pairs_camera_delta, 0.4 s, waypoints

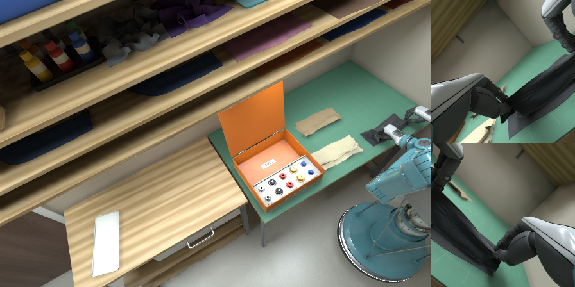R 995 -132 1259, -7 16 98, -49 -86 11, 0, tips 14 36 124, 22 45 124, 6 47 125. L 833 -41 1231, -7 17 98, 48 87 -12, 0, tips 15 -43 124, 23 -49 125, 3 -46 125. Base. Camera 1178, -16 -54 -83

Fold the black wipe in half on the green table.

R: position x=+3 y=+8 z=+4 rotation rx=+1.2 ry=-0.6 rz=+0.1 thumb thumb_x=+3 thumb_y=+24 thumb_z=-9 index index_x=-3 index_y=-12 index_z=-6 middle middle_x=-1 middle_y=-7 middle_z=-4 | L: position x=+3 y=+7 z=+4 rotation rx=+1.3 ry=-0.7 rz=+0.2 thumb thumb_x=+3 thumb_y=-23 thumb_z=-10 index index_x=-5 index_y=+15 index_z=-7 middle middle_x=+2 middle_y=+7 middle_z=-4 | base forward=+0 left=+0 turn_left=+0.0
